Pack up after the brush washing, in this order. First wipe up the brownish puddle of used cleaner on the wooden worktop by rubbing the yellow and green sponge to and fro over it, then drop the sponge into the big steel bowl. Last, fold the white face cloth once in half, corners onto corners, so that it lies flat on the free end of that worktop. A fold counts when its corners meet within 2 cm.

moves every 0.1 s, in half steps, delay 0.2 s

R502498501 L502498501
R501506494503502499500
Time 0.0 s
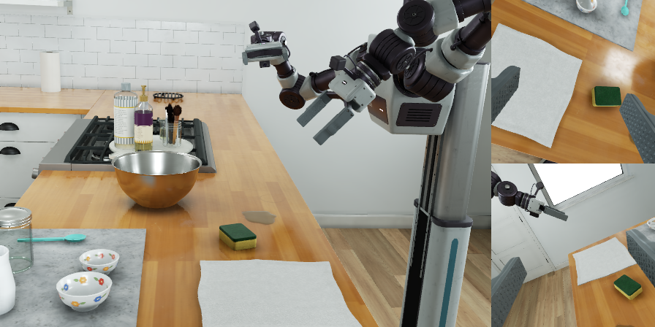C516 R517545676502507400401515499104e550582777 L536570555432573494478489597104e639487550

R500518482505506498500
R497536467508512497500
R495552453511518497500
R493568440516524495500
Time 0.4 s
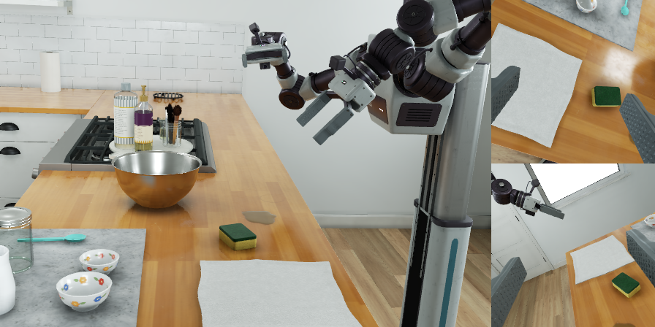C516 R516547674500509400401516502104e550582776 L536570555432573494478489597104e639487550

R491578430519526494500
R489584425519528494500
R489584425520530492500
R491586426520530492500
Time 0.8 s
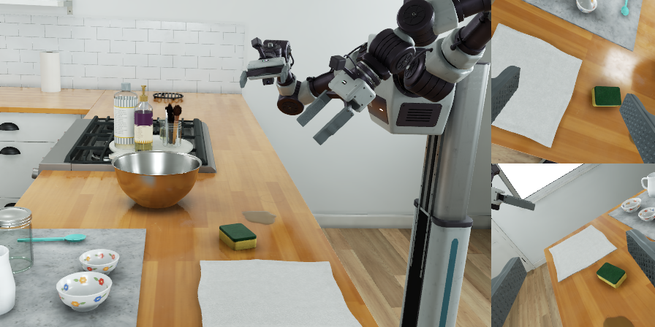C516 R514561661485521403404519519104e547586770 L536570555432573493478489597104e639487550

R490584427522530493500 L504498502
R491586426522530493500e457510413
R490584427522530493500e458502411
R492586428522530493500e457492413
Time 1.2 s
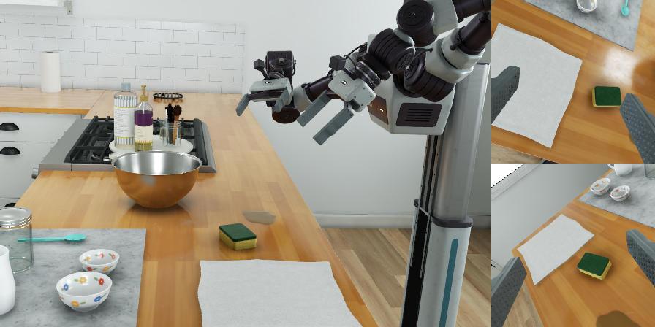C516 R511579645467535412411520541104e540591756 L536570555432573493478489597104e639487550

R491586430522530493500e456482406
R493586431522530493500e456472398
R492584433522530493500e471490382
R492584433522530493500
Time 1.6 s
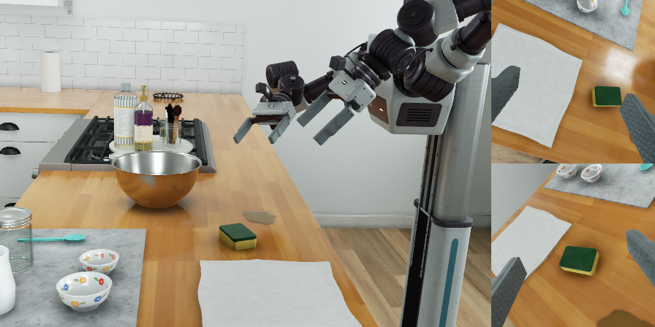C516 R509596630453548426422517561104e532590738 L536570554432573493478489597104e639487550

R493586431522530493500
R493584431522530493500
R495584432520530492500
R498578438519526494500
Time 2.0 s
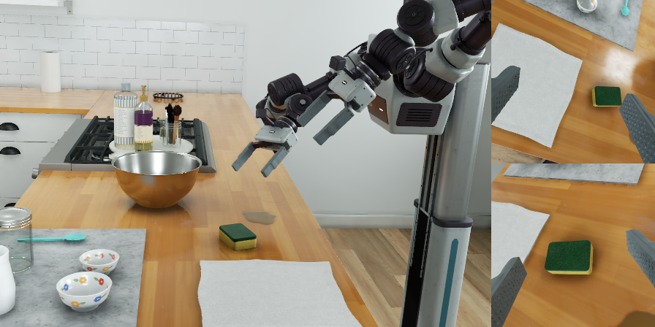C516 R507614616442560445437510577104e529589713 L536570554432573493478489597104e639487550

R498570447516524495500
R498554461513520496500
R499538472511514497500
R501522485506508496500
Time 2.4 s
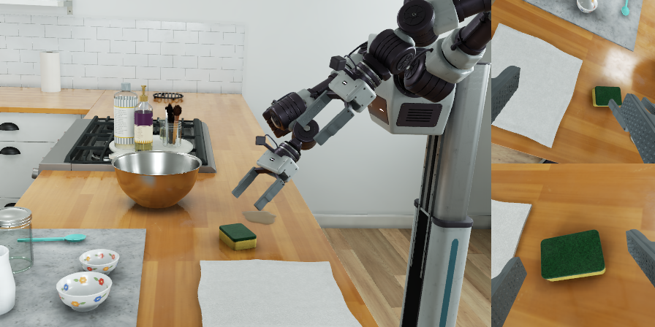C516 R506629603437568464452503588104e534589691 L536570554432573493478488597104e639487550

hold
hold
hold
hold
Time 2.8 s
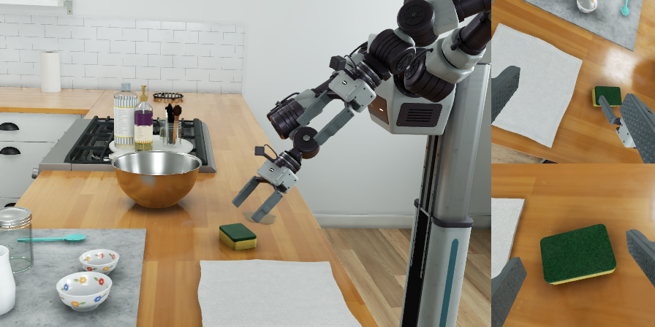C516 R505633600436571470457500590104e536588683 L536570554432573494478488597104e639486550

hold
R505496503
hold
hold
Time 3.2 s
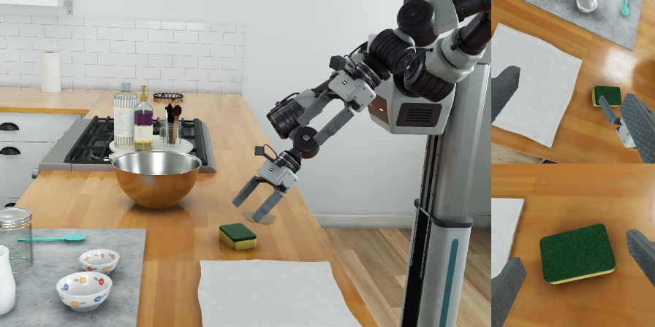C516 R505633600436571470457500590104e536588683 L536570555432573494478488597104e639487550

hold
R500508500
R496520498
R491534495
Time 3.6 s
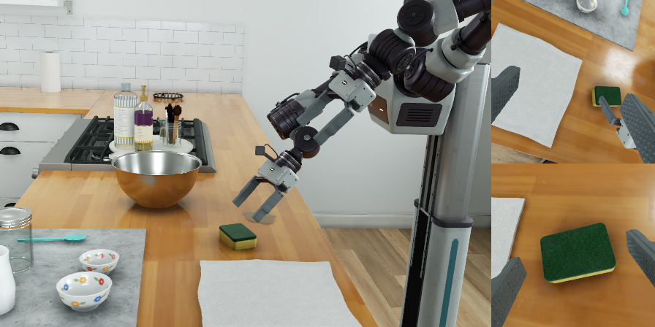C516 R506633600436571469457500590104e537588683 L536570555432573494478488597104e639487550

R489544495
R488548494
R488546492
R490538493
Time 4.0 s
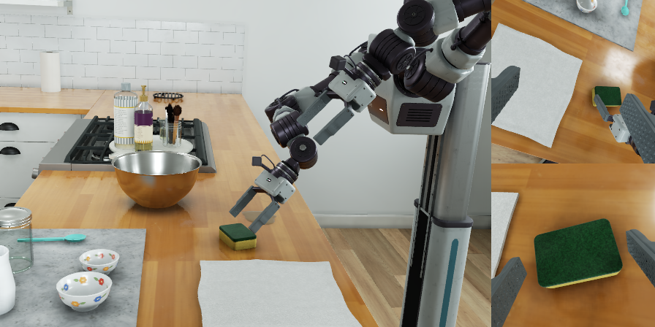C516 R504641598436571470457500590104e535586684 L536570554432573494478488597104e639487550

R494528495499498502468
R496516498
R497506501
R497504501
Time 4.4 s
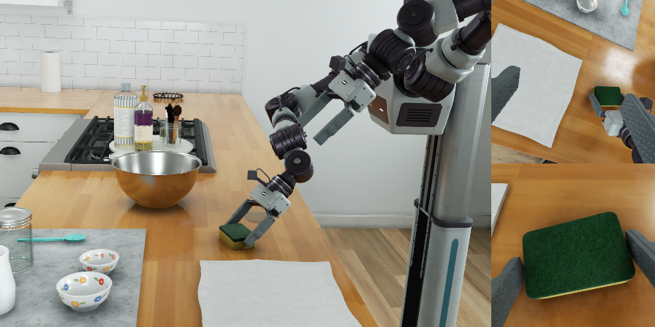C516 R501648597436570470457499590100e534584682 L536570554432573494478488597104e639487550

R497504501
hold
hold
hold
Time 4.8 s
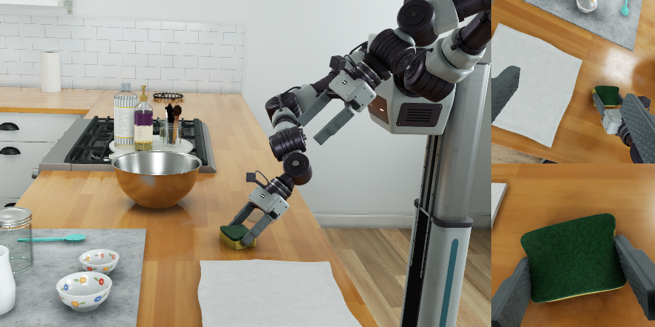C516 R500649596436570469456500590074e534583682 L536570555432573494478488597104e639487550

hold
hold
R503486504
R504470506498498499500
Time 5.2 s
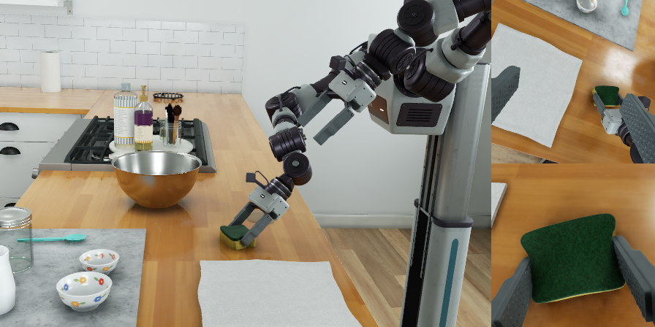C516 R500650596436570469456500590073e534583682 L536570554432573494478488597104e639487550

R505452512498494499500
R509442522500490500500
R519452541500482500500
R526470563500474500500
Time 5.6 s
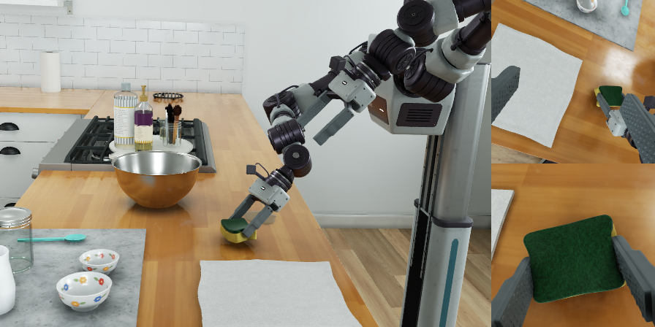C516 R501643597437570467454500589075e533583684 L536570554432573494478488597104e639487550

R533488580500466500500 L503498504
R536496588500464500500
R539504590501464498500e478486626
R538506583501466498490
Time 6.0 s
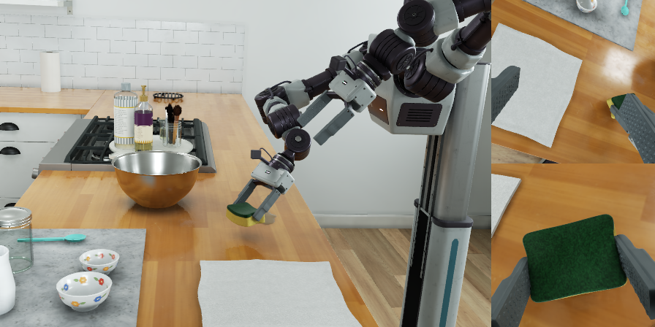C516 R506638610444570456438500578079e527581700 L536570554432573494478488597104e639487550

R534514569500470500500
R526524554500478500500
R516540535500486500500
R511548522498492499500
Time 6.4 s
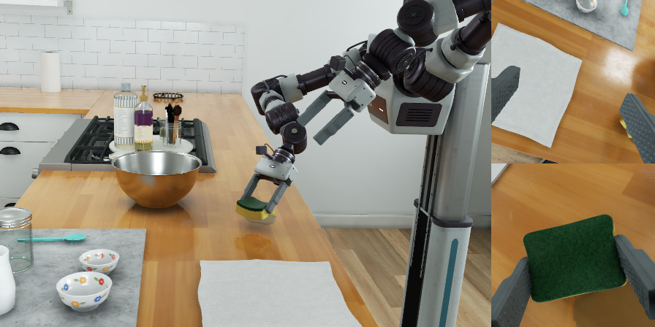C516 R513640625455571445423500563078e524579724 L536570555432573494478488597104e639487550

R506544514497494501500
R504532509
R504518506
hold
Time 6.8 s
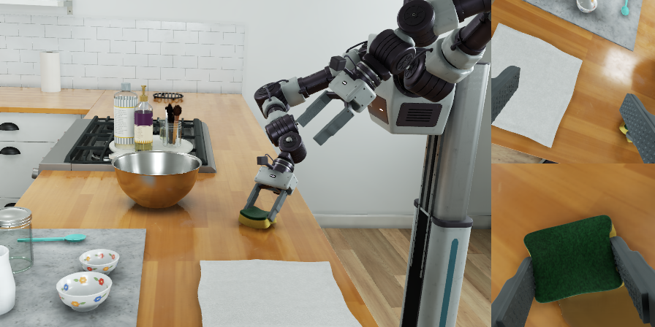C516 R514649629459570442419500559070e527584733 L536570554432573494478488597104e639487550

hold
hold
R510504516503500499500
R524502537
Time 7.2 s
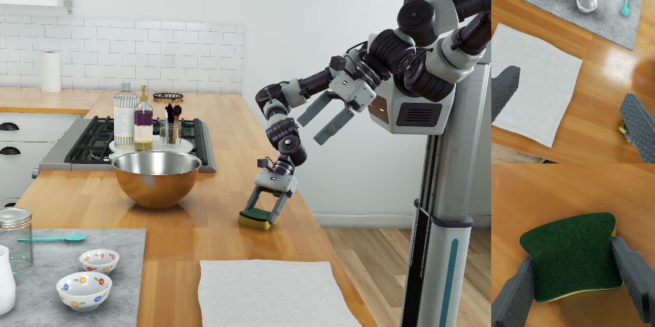C516 R515650629458570442419500558070e528585734 L536570554432573494478488597104e639487550

R539502556
R549500570
R551500571503500499500
R547502567
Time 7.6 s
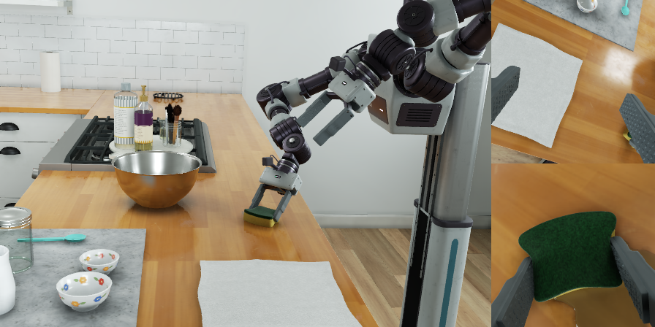C516 R519650636459570442419500558070e530586740 L536570554432573494478488597104e639487550

R524502537
R490502497
R463502463501498498500
R444502447
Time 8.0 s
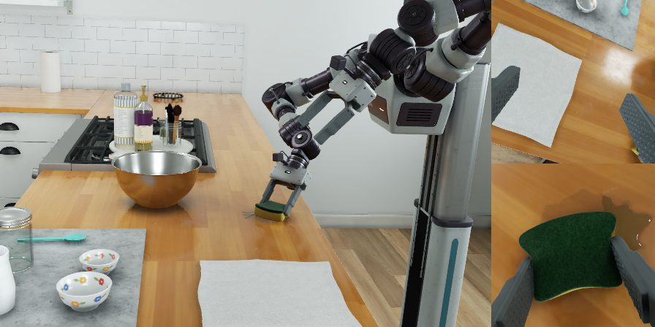C516 R526650646459571443419500558070e535587751 L536570555432573494478489597104e639487550

R439502444
R446502447
R466500474
R498500517
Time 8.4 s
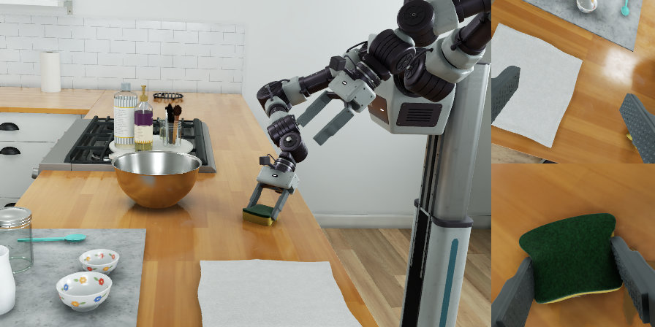C516 R515650636460572443418500557070e529584741 L536570554432573494478488597104e639487549

R523498557
R534500578
R538500580
R537500573
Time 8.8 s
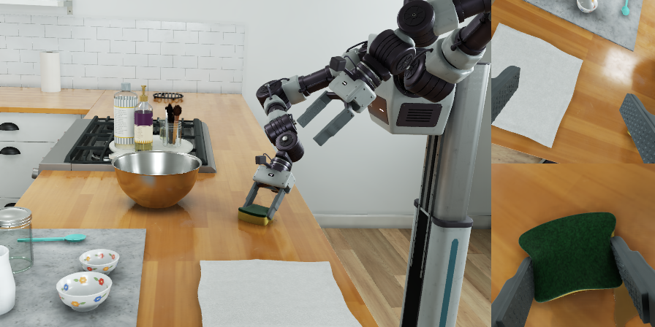C516 R515650640460571443418500558070e529583742 L536570554432573494478488597104e639487550

R515500546
R482502504
R452502471
R433502455
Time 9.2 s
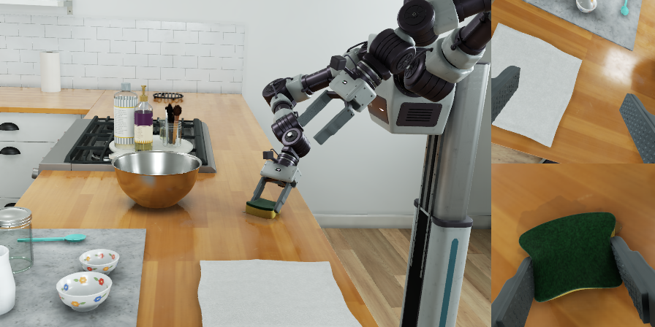C516 R519650651460571443418500558070e535583755 L536570555432573494478489597104e639487550

R430502453
R436502458
R463500481
R498500517
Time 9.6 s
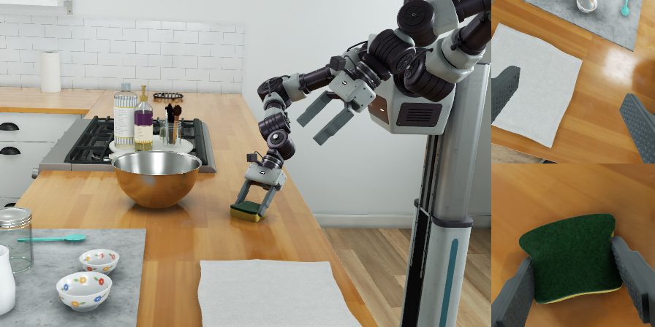C516 R507650642460572443418500557070e530581747 L536570554432573494478488597104e639487549

R531500550
R548500569
R553500572
R549500566
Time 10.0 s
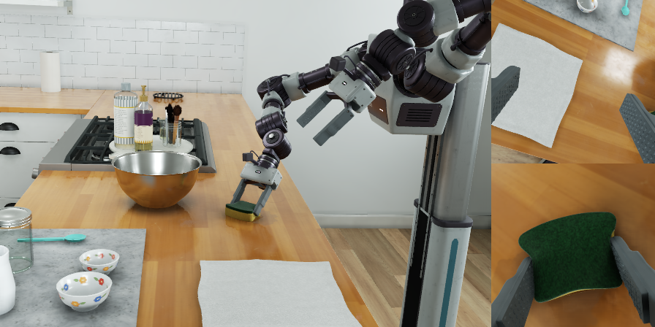C516 R506650646460571443418500558070e530580748 L536570554432573494478488597104e639487550

R531502536
R505502489
R483502451
R471502429
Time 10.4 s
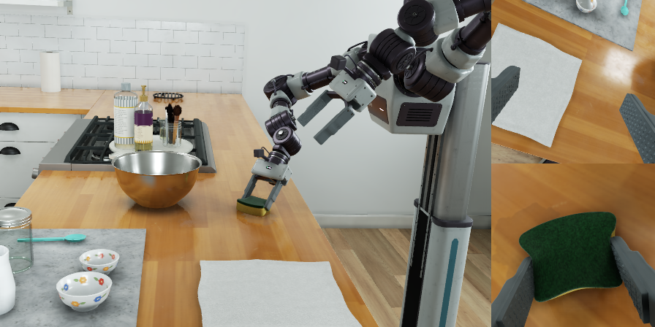C516 R513650655459571443418500558070e536581759 L536570555432573494478489597104e639487550

R468502427
R470502431
R480500451
R492500476
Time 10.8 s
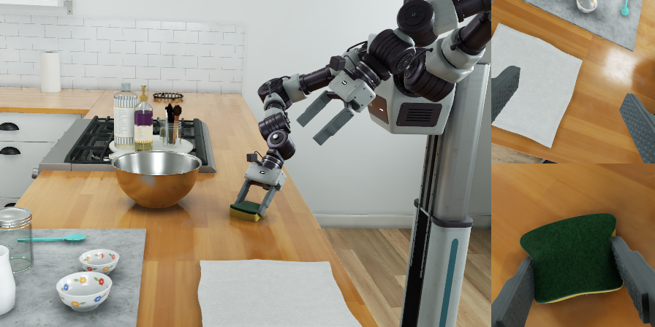C516 R507650642460572443418500558070e531582747 L536570554432573494478488597104e639487549

R498500495
hold
hold
R495486506500504500500
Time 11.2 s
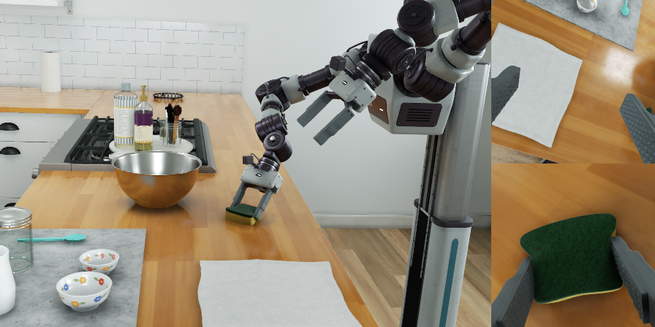C516 R505650637460572443418500558070e528582741 L536570554432573494478488597104e639487550

R488470510500508500500
R478448516500512500500
R476432521500514500500
R466412527500518500500
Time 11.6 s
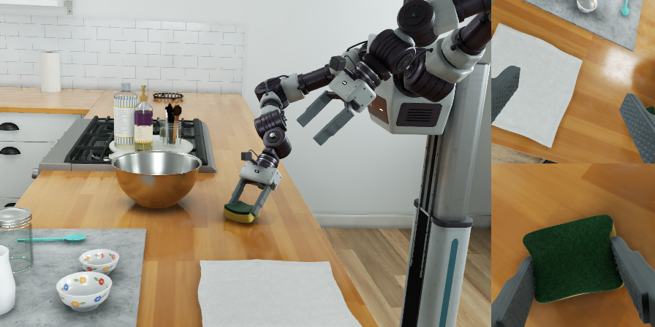C516 R503647638458572445420500560070e528581741 L536570554432573494478488597104e639487550

R462404530500520500500
R457400532501522498500e471414490
R453402534501522498500e475412492
R440410541501524498500e484418496
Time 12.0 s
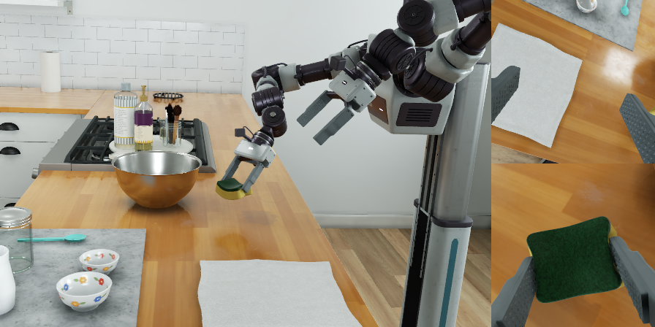C516 R496630643451572450428500570070e524570741 L536570555432573494478488597104e639487550

R432424548501528498500e488428501
R421440558501530498500e495444506
R416456563503530499500
R410472566504530497500
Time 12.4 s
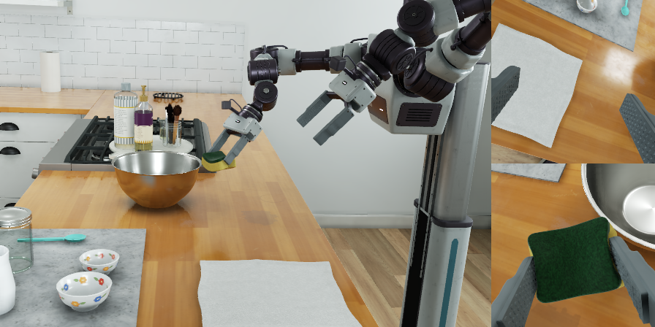C516 R483613651444572459442501581070e520554741 L536570554432573494478488597104e639487550

R407482567502530496500
R410500562501530498500
R414514553503530499500
R425532536502520501500
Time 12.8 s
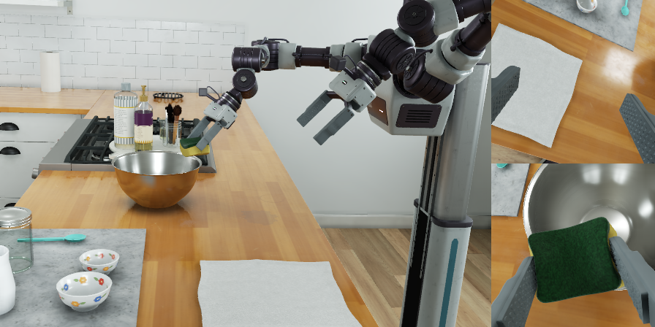C516 R465608664439574472460501592070e520548743 L536570555432573494478488597104e640487550

R438546520502510501500
R453562508
R463568497499500502500
R470570493
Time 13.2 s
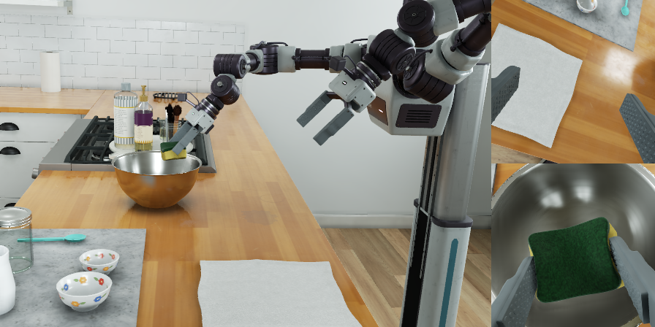C516 R450615670437575481472500596070e520551740 L536570554432573494478488597104e640487550

R473566491
R481554493
R489538495
R495518497
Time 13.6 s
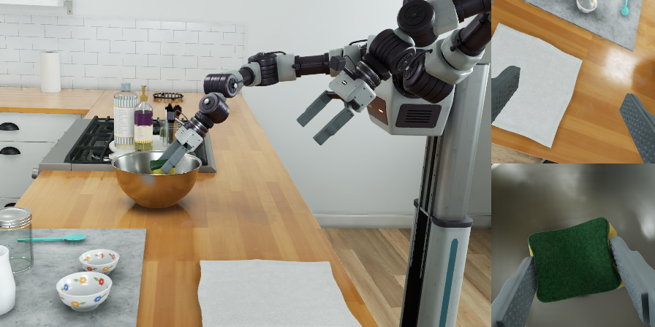C516 R443629669436575481472500596070e519559735 L536570555432573494478488597104e640487550

R500506500
hold
hold
hold
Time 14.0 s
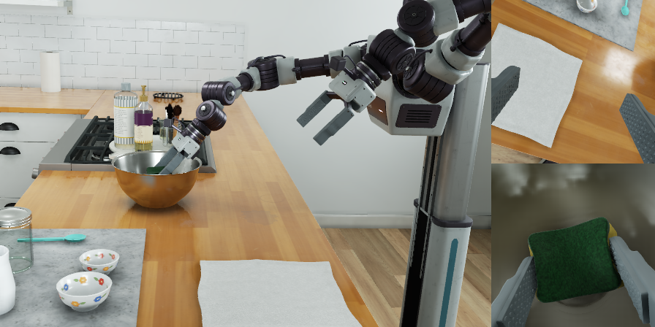C516 R441633668436575481472500596070e519562733 L536570554432573494478488597104e640487550

R504498502500500500534 L499510502499504502500
R504496502 L495524502499510502500
R508484502 L490538502497514501500
R513470505 L487548500497518501500
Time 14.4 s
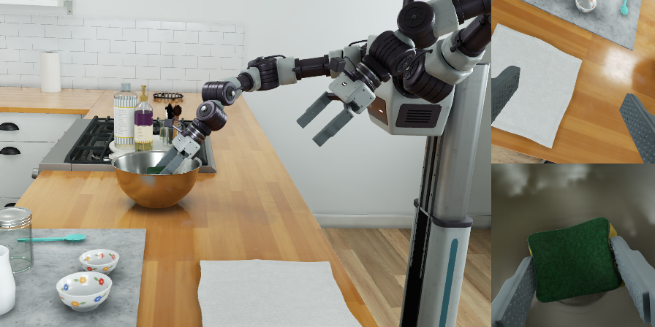C516 R442633668436575481472500596075e519562733 L535571555432573495480489597104e640488549

R524450510 L483562502497522501500
R532434512e499456524 L481568502496526503500
R542418510e500452522 L480574503496528503500
R553414507500498500500e502448519 L479580502495530504500
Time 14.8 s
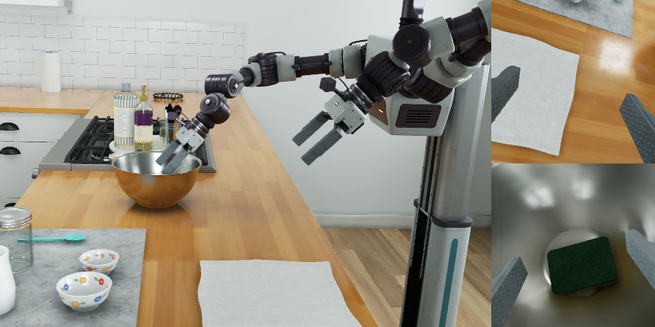C516 R445626669436574481472500596104e520559736 L532582554431573503494490599104e636499541

R572432492500492500500e501460521 L479584502495532504500
R588454478500486500500e501474516 L479584501494532504500
R597484464500482500500e499496506 L479582501495530502500
R599508456500478500500 L479586502495530502500
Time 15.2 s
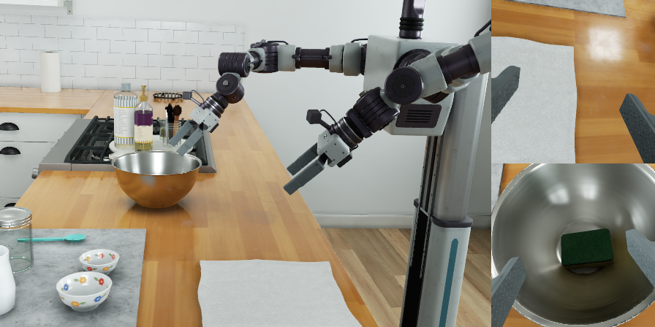C516 R456611668436574478468500595104e520550742 L527599554431571516516493598104e631515531

R597524451500476500500 L477582502496530503500
R599528447499476502500 L479580501496530503500
R599528447497478501500 L482580500496530503500
R598526449497478501500 L484574501495528502500
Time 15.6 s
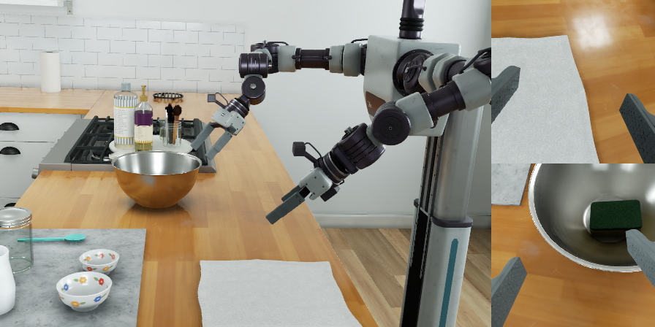C516 R475613659439573469454500589104e520550742 L522617554435571529537496593104e624531526

R600526450500478500500 L487566503496522503500
R599528452499478502500 L492558503496516503500
R598526449499478502500 L496550500497510501500
R600528450499478502500 L497546501497506501500
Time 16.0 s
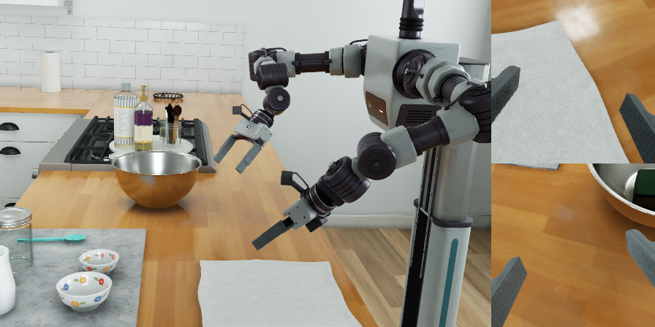C516 R495618648444572459441500581104e519556737 L518632554440570538553499585104e618548525

R600524450499478502500 L499546502
R596524453497478501500 L501546503
R585522458499480502500 L502542501
R574520466500484500500 L501540503
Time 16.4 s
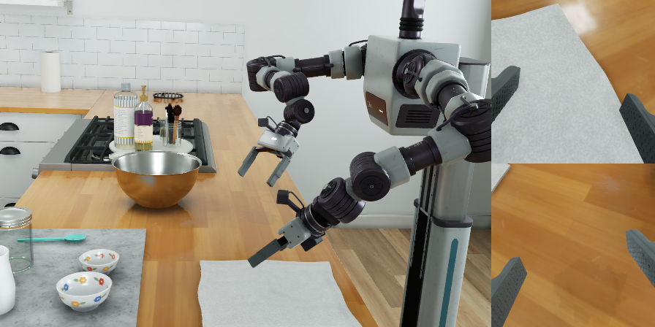C516 R514624638450571451430500571104e518561726 L517642554441571540557500582104e615558525

R556512475500488500500 L502536501
R540508483500492500500 L504528502
R522504491 L503514504
R510500498500498500500
